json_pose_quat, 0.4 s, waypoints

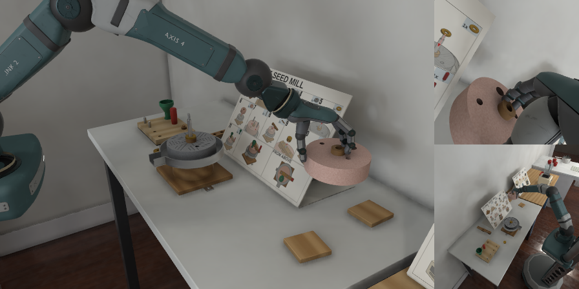R 779 -165 181, 21 -5 -98, 95 -24 22, 78, tips 15 0 125, 25 93 127, 5 93 126. Base. Camera 365 -887 579, 21 88 -42, 97 -25 -5
{"arm": {"position": [0.779, -0.165, 0.181], "rotation": [0.087, 0.784, 0.610, 0.069], "gripper": 0.078, "thumb": [0.015, 0.000, 0.125], "index": [0.025, 0.093, 0.127], "middle": [0.005, 0.093, 0.126]}, "base": [0.000, 0.000, 0.000]}

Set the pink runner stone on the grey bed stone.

{"arm": {"position": [0.656, -0.080, 0.251], "rotation": [0.087, 0.757, 0.644, 0.074], "gripper": 0.063, "thumb": [0.017, 0.040, 0.120], "index": [0.021, 0.074, 0.127], "middle": [0.007, 0.078, 0.124]}}
